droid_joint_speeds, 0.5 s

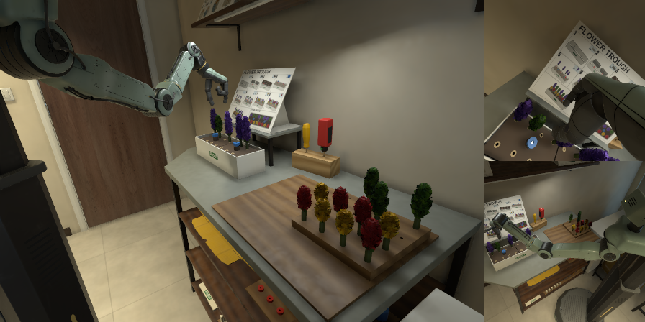R joints 3 60 66 -23 -96 31, 852 -104 282, 0 -1 -100, 74 -67 1, 33, tips 20 21 149, 20 92 150, 8 53 86, -13 48 77. Torso joints 613. Base. Camera -368 -574 446, 89 27 -35, 27 -96 -8

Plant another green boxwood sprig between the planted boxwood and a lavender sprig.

[0.33, -0.20, 0.62, 0.10, -0.34, -0.42, 0.71, 0.000, 0.000, 0.000, 0.000, 0.000, 0.000, 0.000, -0.001, 0.002, 0.000, 0.000, 0.002, 0.000, 0.000, 0.000, 0.000]
